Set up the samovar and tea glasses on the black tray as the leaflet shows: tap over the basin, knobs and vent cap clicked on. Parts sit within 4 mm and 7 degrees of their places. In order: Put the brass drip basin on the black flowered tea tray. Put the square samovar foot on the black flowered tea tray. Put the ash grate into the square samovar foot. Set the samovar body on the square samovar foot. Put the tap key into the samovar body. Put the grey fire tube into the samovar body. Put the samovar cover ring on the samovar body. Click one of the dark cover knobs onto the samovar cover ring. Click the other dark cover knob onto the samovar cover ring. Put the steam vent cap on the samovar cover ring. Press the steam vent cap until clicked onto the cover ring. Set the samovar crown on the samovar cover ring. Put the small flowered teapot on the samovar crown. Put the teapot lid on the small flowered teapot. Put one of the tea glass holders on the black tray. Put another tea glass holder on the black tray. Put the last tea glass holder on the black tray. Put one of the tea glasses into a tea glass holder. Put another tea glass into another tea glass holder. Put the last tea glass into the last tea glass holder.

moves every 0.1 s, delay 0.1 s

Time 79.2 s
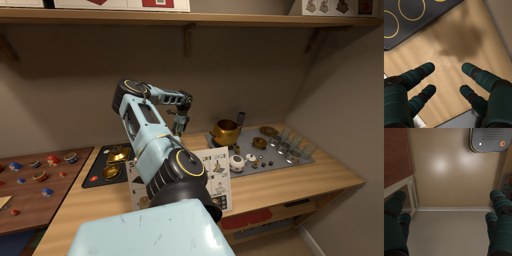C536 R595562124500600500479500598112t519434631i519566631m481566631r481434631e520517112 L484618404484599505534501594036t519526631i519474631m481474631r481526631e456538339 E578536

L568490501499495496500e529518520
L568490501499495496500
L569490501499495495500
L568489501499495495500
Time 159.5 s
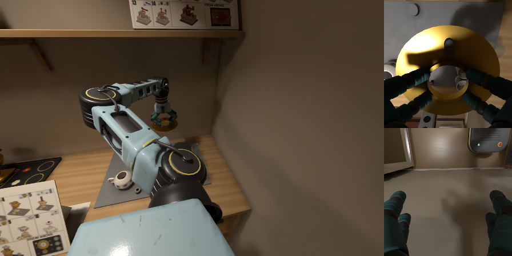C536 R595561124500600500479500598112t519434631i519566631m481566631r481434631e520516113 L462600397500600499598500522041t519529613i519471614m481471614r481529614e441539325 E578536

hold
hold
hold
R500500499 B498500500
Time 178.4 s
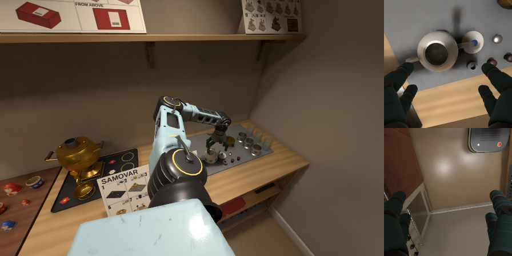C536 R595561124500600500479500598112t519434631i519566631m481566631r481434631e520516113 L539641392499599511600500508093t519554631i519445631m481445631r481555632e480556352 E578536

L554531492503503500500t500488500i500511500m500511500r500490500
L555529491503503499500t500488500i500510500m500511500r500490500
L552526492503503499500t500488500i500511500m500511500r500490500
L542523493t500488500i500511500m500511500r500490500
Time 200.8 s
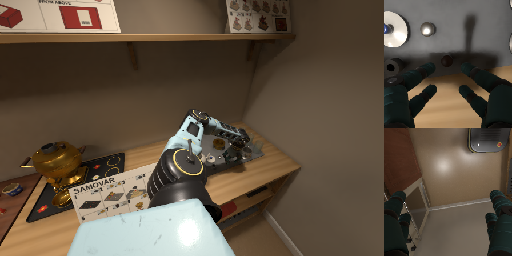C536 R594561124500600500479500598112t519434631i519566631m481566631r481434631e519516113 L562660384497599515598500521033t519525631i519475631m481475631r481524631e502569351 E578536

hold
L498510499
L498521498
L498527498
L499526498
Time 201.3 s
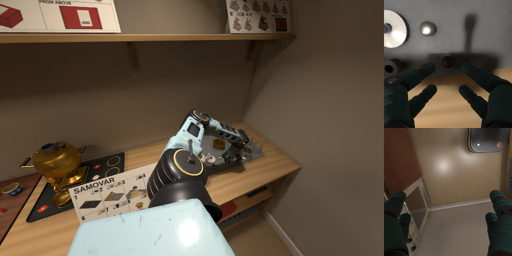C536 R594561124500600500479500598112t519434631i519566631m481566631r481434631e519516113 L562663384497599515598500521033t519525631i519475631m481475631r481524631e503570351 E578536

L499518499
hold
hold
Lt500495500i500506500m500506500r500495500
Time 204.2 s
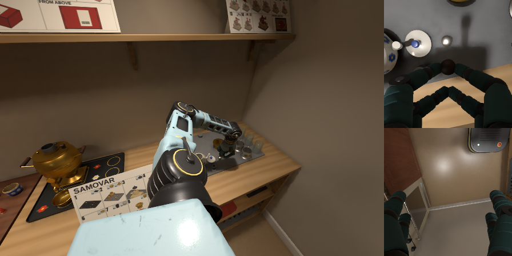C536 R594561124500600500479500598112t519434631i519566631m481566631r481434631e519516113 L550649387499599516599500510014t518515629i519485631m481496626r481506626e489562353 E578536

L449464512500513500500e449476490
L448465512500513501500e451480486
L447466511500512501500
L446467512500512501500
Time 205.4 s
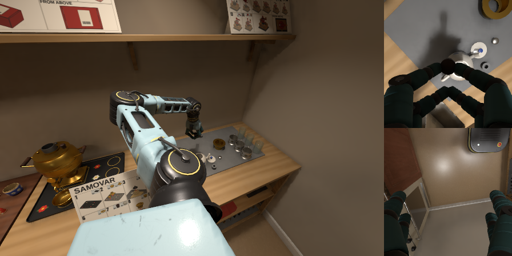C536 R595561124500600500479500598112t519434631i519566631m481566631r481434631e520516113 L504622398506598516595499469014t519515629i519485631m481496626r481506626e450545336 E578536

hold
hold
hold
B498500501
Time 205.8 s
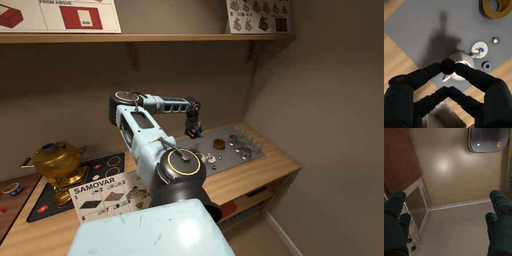C536 R595561124500600500479500598112t519434631i519566631m481566631r481434631e520516113 L503622398506598516595499469014t519515629i519485631m481496626r481506626e450545336 E578536

B490500506
B480499512
B470499519
B460498524
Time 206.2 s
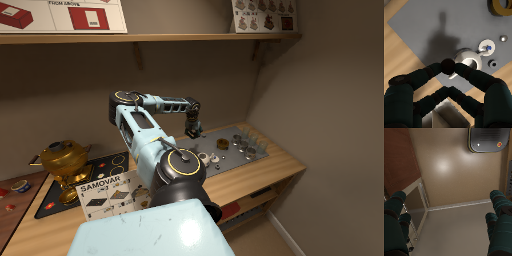C536 R594562124499600500479500598112t519434631i519566631m481566631r481434631e518516112 L502622398505599516595500469014t519515629i519485631m481496626r481506626e450545336 E578536

B452498529
B446497533
B441496536
B437496538
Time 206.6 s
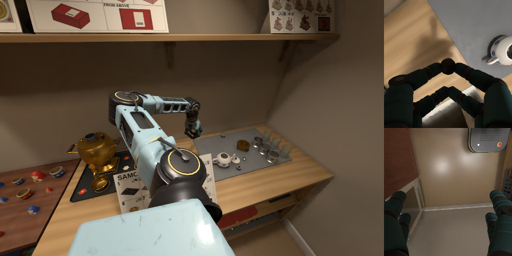C536 R594561124500600500479500598112t519434631i519566631m481566631r481434631e521516113 L503622398506598516595499469014t519515629i519485631m481496626r481506626e454545337 E578536

B436497539
Lt499476488i499539472 B437497538
B440496537
B444496534
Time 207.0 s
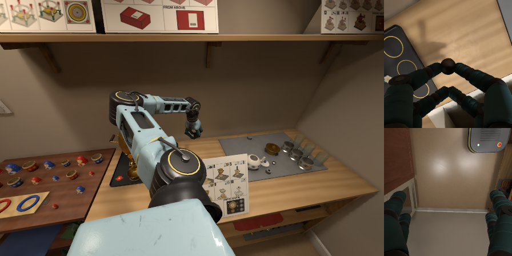C536 R595561124500600500479500598112t519434631i519566631m481566631r481434631e522516113 L503622398506598516595499469014t519515630i519485631m481496626r481506626e455545337 E578536

B450497531
B457498526
Lt500481492i499533480m500520488r500480488 B466499521
Lt500486496i499526487m500512494r500487494 B476499515
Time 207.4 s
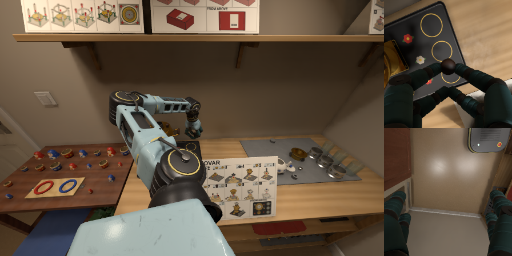C536 R595561124500600500479500598112t519434631i519566631m481566631r481434631e522516113 L503622398506598516595499469014t518515630i519485631m481496626r481506627e454545337 E578536

Lt500490497i499521490m500508497r500492497 B486499509
Li499520490
Lt501488496i499520490
Lt501487495i499521490m500509495r500490495
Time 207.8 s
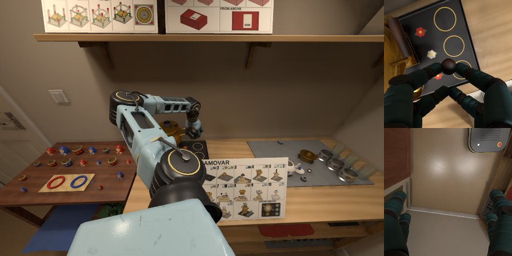C536 R595561124500600500479500598112t519434631i519566631m481566631r481434631e521516113 L504622398506598516595499469015t518516631i519485631m481495628r481507628e451545336 E578536

Li499522489m500510494
Lt500486495i499522489m500511494r500489494
Li499523489m500512494r500488494
Li499523489
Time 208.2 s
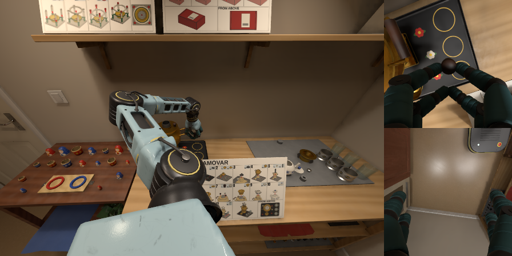C536 R595561124500600500479500598112t519434631i519566631m481566631r481434631e520516113 L503622398506598516595500469015t519516631i519485630m481495627r481507628e450545336 E578536

Li499523489
Li499523489
Li499523489
Li499523489
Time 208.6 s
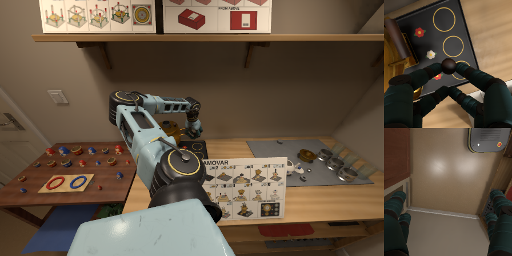C536 R595561124500600500479500598112t519434631i519566631m481566631r481434631e520516113 L503622398506598516595500469015t519516631i519485630m481495627r481507628e450545336 E578536

Li499523489
Li499523489
L495492500500502500500i499523489
L490484501500504500500
L479474504501507500500
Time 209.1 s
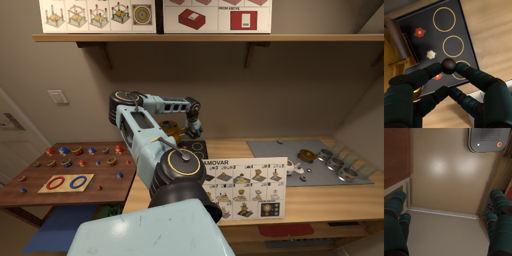C536 R595561124500600500479500598112t519434631i519566631m481566631r481434631e520516113 L503622398506598516595500469015t519516631i519485630m481495627r481507628e450545336 E578536

L468469506501509500500
L457466508501511500500t500484494i499524488m500513493r500486493
L450467509500512500500t500481492i499528485m500517490r500483490e481499479
L447469511500512499500t500478490i499532481m500520487r500479487e484501482
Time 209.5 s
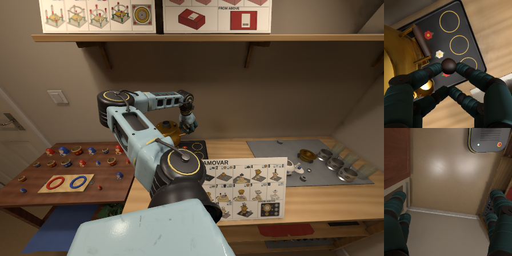C536 R595561124500600500479500598112t519434631i519566631m481566631r481434631e520516113 L495613400507598517592500461015t519516631i519485630m481495627r481507628e444543331 E578536

L444473512500513500500t500476488i499535478m500523484r500476484e487503485
L443478513501513500500t500474486i499538474m500526480r500473481e490504489
L441483514501513500500i499538473m500527480r500473480
L440490515501513500500i499538473
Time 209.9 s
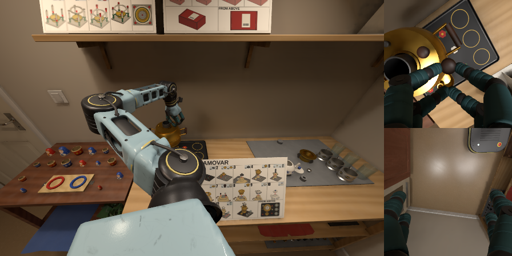C536 R595561124500600500479500598112t519434631i519566631m481566631r481434631e520516113 L475602404511598516584499446014t519515630i519485630m481496627r481506627e440544325 E578536

L439497515501513500500i499538473m500526480
L442505515501513500500
L447511514501512500500
L459517511501510501500
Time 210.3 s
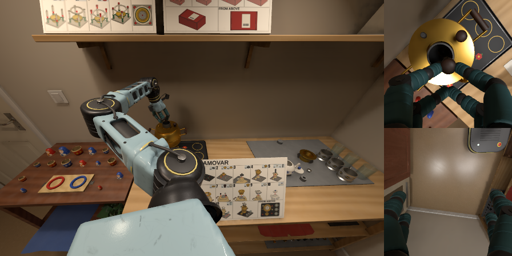C536 R595561124500600500479500598112t519434631i519566631m481566631r481434631e520516113 L454600409514598514575499433013t519515630i519486630m481496627r481506627e439546326 E578536

L472520508501507501500
L486516504
L494509502501502501500
Lt499476488i499537475m500525482r500474482
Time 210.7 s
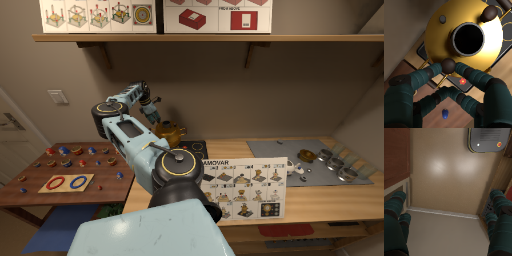C536 R595561124500600500479500598112t519434631i519566631m481566631r481434631e520516112 L443606412516598513568499427013t519515630i519485630m481496627r481506627e442551329 E578536

Lt499481492i499530483m500518489r500482489
Lt499487495i499522489m500510494r500490494
Lt500489496i499520491m500508496r500492496
Li499520491
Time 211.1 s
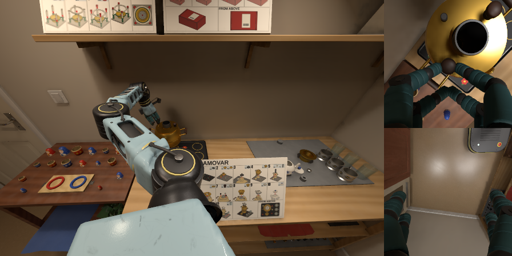C536 R595561124500600500479500598112t519434631i519566631m481566631r481434631e520516113 L442607413516598514567500426014t519515630i519485630m481496627r481506627e442551329 E578536

Li499520491
L501499499
hold
hold
hold
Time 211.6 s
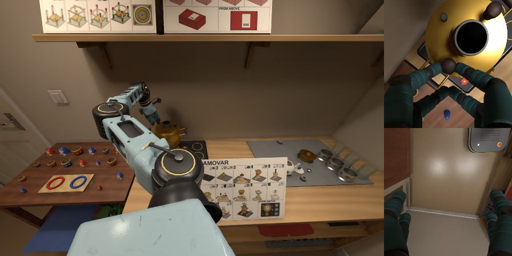C536 R595561124500600500479500598112t519434631i519566631m481566631r481434631e520516113 L443607413516598514567500426015t519516631i519485631m481495627r481507628e442551329 E578536

L500503500498500502500
L499506500497500503500
L500509501497500503500
L500511500
L500513500
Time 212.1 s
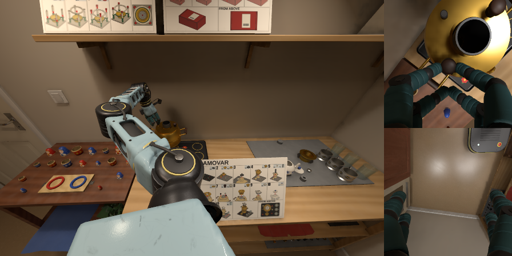C536 R595561124500600500479500598112t519434631i519566631m481566631r481434631e520516113 L442609413513598511567500426015t519516631i519485631m481495627r481507628e443551331 E578536

L500514499
L500513499
L500511499
L500509499t500486495i499522490m500510495r500489495
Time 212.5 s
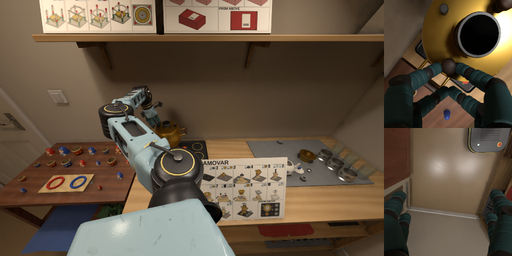C536 R595561124500600500479500598112t519434631i519566631m481566631r481434631e520516113 L442613413513599511567500426015t519516631i519485631m481495627r481507628e444553331 E578536

Lt500484494i499526487m500514492r500485492
L501508501499500501500t499481492i499530484m500518489r500482489
Lt499479490i499533480m500521486r500479486
Lt499476487i500535478m500524483r500476483
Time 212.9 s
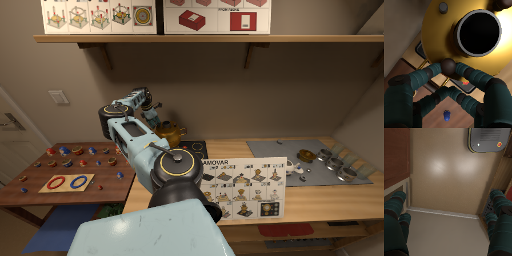C536 R595562124500600500479500598112t519434631i519566631m481566631r481434631e520516114 L442614413513598512567500426014t519515630i519485630m481495627r481506627e443553332 E578536

Lt500474486i500538475m500527480r500473481
hold
hold
L500503502
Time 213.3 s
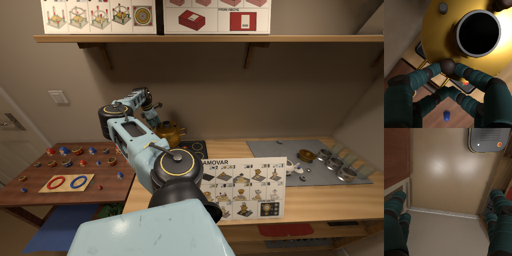C535 R595562124500600500479500598112t519434631i519566631m481566631r481434631e520516114 L442614413513598512568500426013t519515630i519485630m481496627r481506627e443553332 E578536

L500499502
L500497502
L500495501
hold
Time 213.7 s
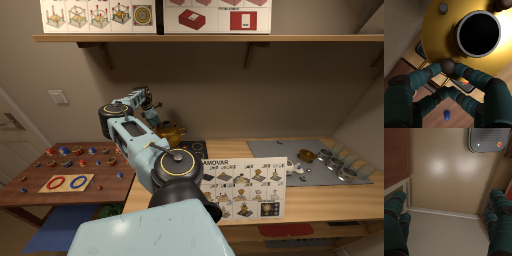C536 R595561124500600500479500598112t519434631i519566631m481566631r481434631e520516113 L442614413512599511567500426013t519515630i519485630m481496627r481506627e443553331 E578536

Lt500477488i500535478m500523483r500476484
Lt500475487i500538475m500526481r500473481
Lt500477488i500536478m500524483r500476484
Lt500482492i500528485m500516490r500483490
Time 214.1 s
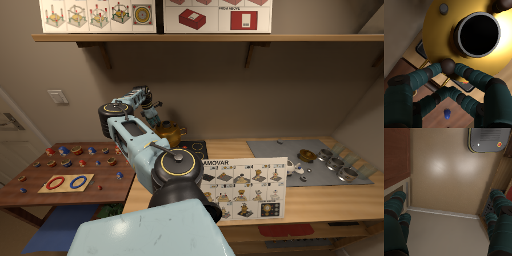C536 R595561124500600500479500598112t519434631i519566631m481566631r481434631e520516113 L442613413512599511567500426014t519515630i519485630m481496627r481506627e444552331 E578536

Lt500488496i500520492m500508496r500492496
L500500499t500489496i500519492
L500502499
L500503499t500494498i500510497m500504498r500495498
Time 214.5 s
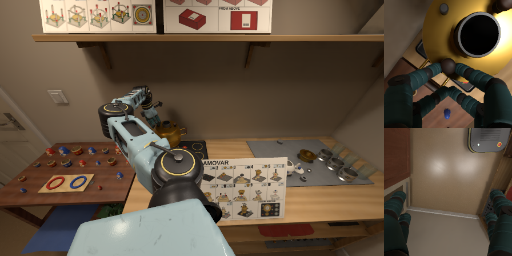C536 R595561124500600500479500598112t519434631i519566631m481566631r481434631e520516112 L442613413512599511567500426015t519516630i519484631m481495627r481506627e444552331 E578536

Lt500499500i500500499m500501500r500499500
Lt500502500i500498500m500498500r500502500
Lt500504500i500496500m500496500r500504500
L500501500t500509500i500492500m500487501r500511501
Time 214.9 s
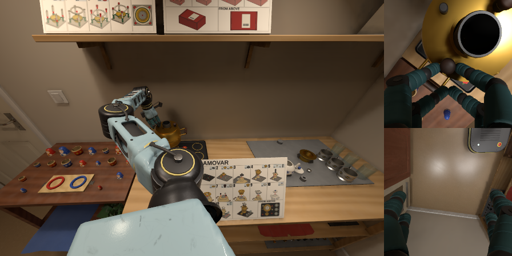C536 R595561124500600500479500598112t519434631i519566631m481566631r481434631e520516113 L442613413512599511567500426019t519517631i519482631m481493628r481508628e443553331 E578536

Lt500509500i500491500m500486502r500513502
Lt500505500i500495500m500486502r500512502
Lm500491502r500509502
L501492499
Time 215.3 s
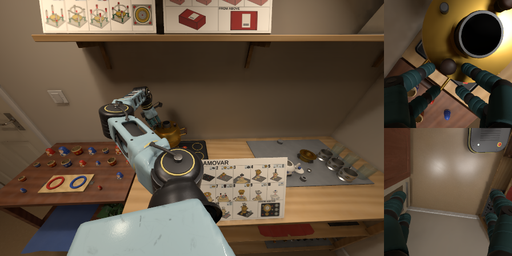C536 R595561124500600500479500598112t519434631i519566631m481566631r481434631e520516112 L442614413512599511567500426035t519525631i519475631m481480630r481520630e444553331 E578536

L501480499500499500500m500497501e499495498
L504474498500494500500
L511477496499487501500
L520484494498481502500r500501500
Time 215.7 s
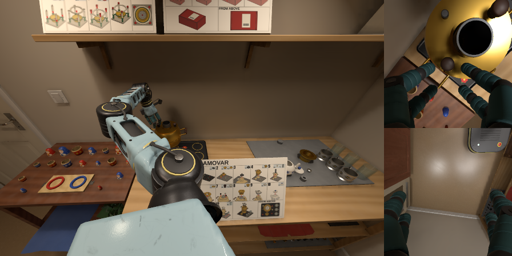C536 R595561124500600500479500598112t519434631i519566631m481566631r481434631e520516112 L443608413512599511570500429034t519525631i519475631m481476631r481524631e443551331 E578536

L529489491497478502500m500499500
L536493489497477501500
L541495488497476501500
L543497488497476501500
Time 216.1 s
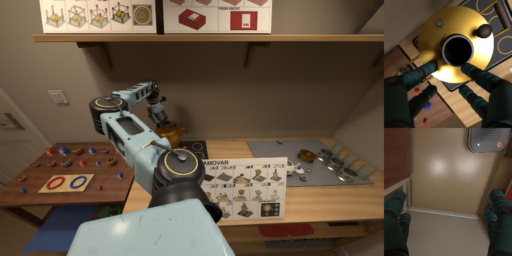C536 R595561124500600500479500598112t519434631i519566631m481566631r481434631e520516113 L453604410506599511586500449034t519525631i519475631m481475631r481525631e442546328 E578536

L544499488497476501500e504492502
L544502489497477500500m500499500r500501500
L544505490497477500500
L543508491497477500500
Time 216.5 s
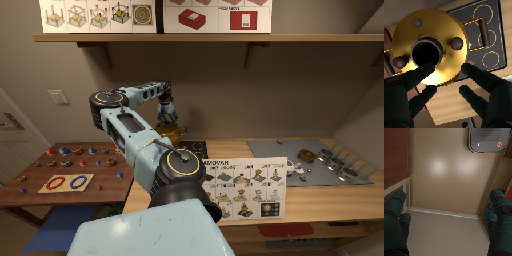C536 R595561124500600500479500598112t519434631i519566631m481566631r481434631e520516113 L466604407502600509596500472034t519525631i519475631m481475631r481525631e443543329 E578536

L542510492497477500500
L541512493497477500500
L540514493497477500500
L540516494497476499500
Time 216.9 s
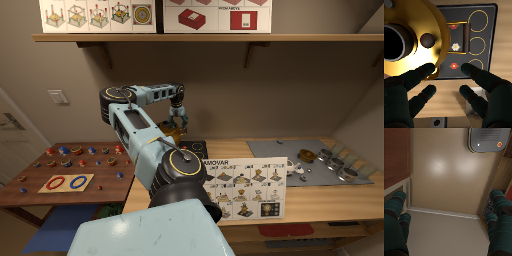C536 R595561124500600500479500598112t519434631i519566631m481566631r481434631e520516113 L482608404500600506600500502034t519525631i519475631m481474631r481525631e447541333 E578536

L539518495497476499500
L539521496497476499500e519511517
L538523497497477499500
L538525498498477499500
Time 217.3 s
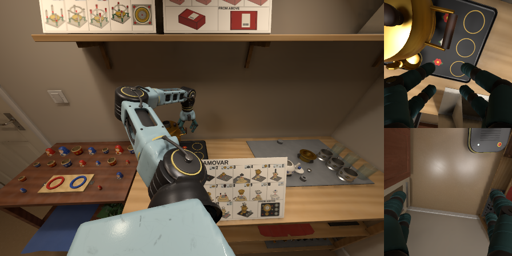C536 R595561124500600500479500598112t519434631i519566631m481566631r481434631e520516113 L494613402499600502596500527034t519525631i519475631m481474631r481525631e454542339 E578536

L538527499498477498500
L537530499498477498500
L535531500498477498500
L532533500498477498500
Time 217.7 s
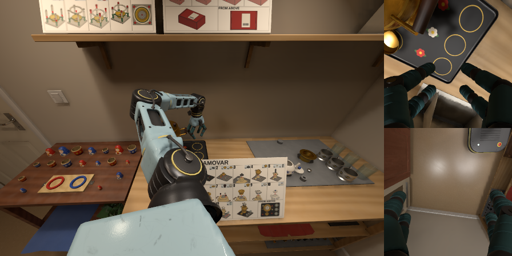C536 R595561124500600500479500598112t519434631i519566631m481566631r481434631e520516113 L508624402501600498583500555034t519525631i519475631m481474631r481525631e462547344 E578536

L528534500498477498500
L522536500499477497500
L516537500499477497500
L509530500499481498500
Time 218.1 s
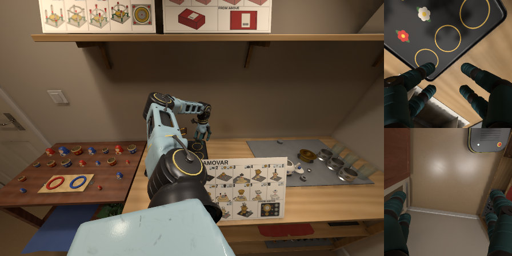C536 R595561124500600500479500598112t519434631i519566631m481566631r481434631e520516112 L518636402504600496565500576034t519525631i519475631m481474631r481526631e471552349 E578536

L504518499
hold
hold
hold
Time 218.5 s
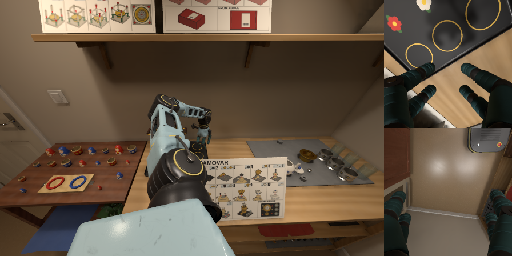C536 R595561124500600500479500598112t519434631i519566631m481566631r481434631e520516112 L520643402505600496555501584034t519525631i519475631m481474631r481526631e475554350 E578536

hold
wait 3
L498499499
hold
hold
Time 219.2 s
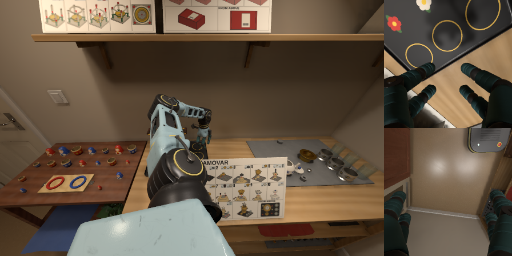C536 R595561124500600500479500598112t519434631i519566631m481566631r481434631e520516112 L520643402506600496555500584034t519525631i519475631m481474631r481526631e475554350 E578536

hold
hold
B502500499
B508500496
B517500491
